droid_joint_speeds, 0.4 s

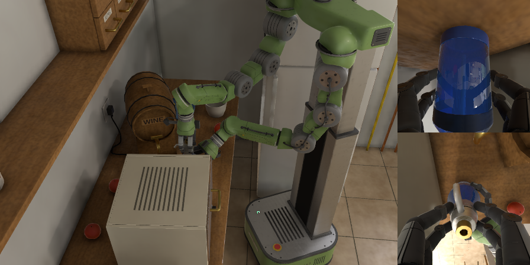R joints -26 32 36 46 61 -149 -158, 581 42 209, 0 0 -100, -42 -91 0, 32, tips 19 -23 147, 18 24 147, -18 23 147, -18 -23 147. L joints -36 -5 16 84 110 71 133, 580 42 83, 83 22 -51, -26 97 0, 79, tips 18 48 146, 18 -47 146, -18 -46 147, -18 46 146. Torso joints 820. Base. Camera 849 1197 1286, -20 -74 -65, -95 30 -4

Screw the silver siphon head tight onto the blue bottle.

[0.00, -0.09, 0.31, -0.32, -0.19, 0.23, 1.46, 0.90, 0.001, 0.050, -0.020, 0.000, -0.073, -0.029, 0.000, -0.065, -0.031, 0.000, 0.066, -0.028, 0.00, 0.00, 0.00, 0.00, 0.00, 0.00, 0.00, 0.49, 0.000, 0.000, 0.000, 0.000, 0.000, 0.000, 0.000, 0.000, 0.000, 0.000, 0.000, 0.000, 0.000, 0.000, 0.000, 0.000]
